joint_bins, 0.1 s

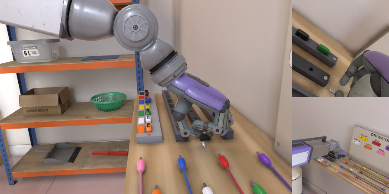R joints -12 73 152 -4 -37 7, 752 154 15, 0 0 -100, 99 12 0, 0, tips 18 35 104, 19 61 104, 7 37 86, -9 31 78, -19 32 71. Torso joints 697. Base. Camera 740 -242 212, -22 94 -28, 98 21 -5

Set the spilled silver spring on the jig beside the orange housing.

128 128 129 128 128 128 0 128 128 128 128 128 128 128 128 128 128 128 128 128 128 128 128 128 128 128
